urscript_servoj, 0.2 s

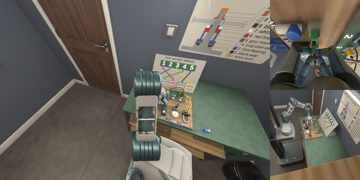R joints -85 65 31 107 49 44 31, 437 89 75, -1 -58 -82, 70 -59 40, 18, tips 0 -17 156, 12 0 154, 0 20 156, -21 0 156. Torso joints 562. Base. Head 20 52. Camera 10 188 707, 58 21 -79, 33 -94 0
servoj([-1.4811, 1.1300, 0.5463, 1.8636, 0.8526, 0.7763, 0.5430])
rq_move(226)
set_thumb([0.000, -0.017, 0.156])
set_index([0.012, 0.000, 0.154])
set_middle([0.000, 0.020, 0.156])
set_ring([-0.021, 0.000, 0.156])
set_torso([0.562])
set_base([0.000, 0.000, 0.0000])
set_head([0.3407, 0.9085])

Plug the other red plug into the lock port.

servoj([-1.4816, 1.1327, 0.5566, 1.8659, 0.8417, 0.7678, 0.5535])
rq_move(250)
set_thumb([0.000, -0.017, 0.155])
set_middle([0.000, 0.016, 0.154])
set_ring([-0.017, 0.000, 0.154])
set_base([0.000, 0.000, 0.0004])
